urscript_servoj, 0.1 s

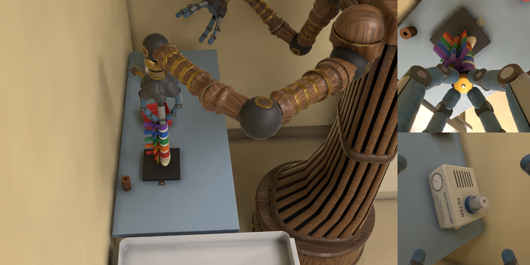R joints 80 23 -55 124 69 -88 46, 646 -328 199, 63 59 -50, 73 -66 15, 195, tips 0 -110 179, 109 0 179, 0 109 179, -109 0 179. L joints 57 97 -88 103 97 -91 150, 676 325 256, -1 0 -100, 24 -97 0, 23, tips 0 21 179, 22 -1 179, -1 -22 178, -21 1 179. Torso joints 352. Base. Camera 412 1451 1328, 9 -70 -71, -99 -12 0
servoj([1.3939, 0.4100, -0.9536, 2.1630, 1.2076, -1.5297, 0.8068]) # right
rq_move(0) # right
set_thumb([0.000, -0.110, 0.179]) # right
set_index([0.109, 0.000, 0.179]) # right
set_middle([0.000, 0.109, 0.179]) # right
set_ring([-0.109, 0.000, 0.179]) # right
servoj([0.9999, 1.6897, -1.5364, 1.7963, 1.6951, -1.5796, 2.6105]) # left
rq_move(225) # left
set_thumb([0.000, 0.021, 0.179]) # left
set_index([0.022, -0.001, 0.179]) # left
set_middle([-0.001, -0.022, 0.178]) # left
set_ring([-0.021, 0.001, 0.179]) # left
set_torso([0.352])
set_base([0.000, 0.000, 0.0000])

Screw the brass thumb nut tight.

servoj([1.3964, 0.4057, -0.9552, 2.1620, 1.2057, -1.5301, 0.8021]) # right
servoj([0.9995, 1.6719, -1.5240, 1.7995, 1.6791, -1.5970, 2.2133]) # left
rq_move(245) # left
set_thumb([0.000, 0.015, 0.176]) # left
set_index([0.010, 0.001, 0.174]) # left
set_middle([0.001, -0.013, 0.174]) # left
set_ring([-0.010, 0.000, 0.173]) # left
set_torso([0.354])
set_base([0.000, 0.000, -0.0001])
